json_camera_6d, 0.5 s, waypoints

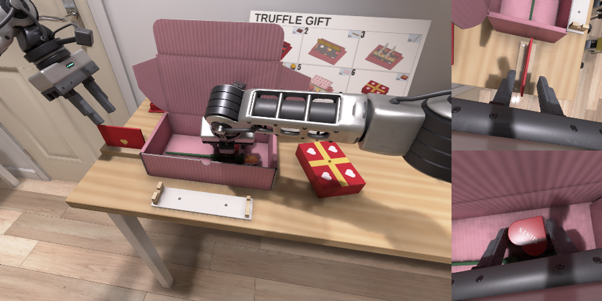R 8 -17 553, 4 25 97, 100 4 -5, 63. L -275 -84 482, 40 70 59, -19 69 -70, 36. Base. Head 9 45. Camera 1199, 0 -71 -70
{"right": {"position": [0.008, -0.017, 0.553], "rotation": [0.050, -0.968, 0.244, 0.998, 0.039, -0.049], "gripper": 0.063}, "left": {"position": [-0.275, -0.084, 0.482], "rotation": [0.897, -0.170, -0.408, -0.185, 0.693, -0.697], "gripper": 0.036}, "base": [0.000, 0.000, 0.000], "head": [0.161, 0.779]}

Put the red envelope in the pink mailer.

{"right": {"position": [0.008, -0.017, 0.553], "rotation": [0.049, -0.969, 0.244, 0.998, 0.038, -0.047], "gripper": 0.063}, "left": {"position": [-0.265, -0.064, 0.501], "rotation": [0.903, -0.195, -0.383, -0.148, 0.697, -0.702], "gripper": 0.032}, "base": [0.000, 0.000, 0.000], "head": [0.160, 0.779]}
